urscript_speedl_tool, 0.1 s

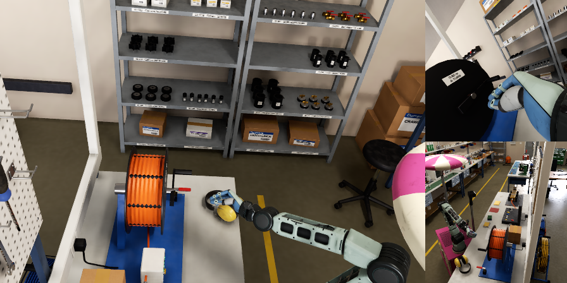R 108 1106 995, -96 28 -3, -7 -12 99, 0, tips 12 35 105, 18 44 106, 4 43 105, -11 46 103, -23 45 92. Camera 1377, 6 63 77, 100 -10 0

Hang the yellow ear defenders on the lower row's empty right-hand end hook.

speedl(in_tool([-0.004, 0.009, 0.003, -0.05, 0.00, -0.03]), a=5)
rq_move(255)
set_thumb([0.010, 0.079, -0.044])
set_index([-0.001, -0.042, -0.020])
set_middle([0.000, -0.023, -0.009])
set_ring([0.000, 0.000, 0.000])
set_little([0.000, 0.000, 0.000])
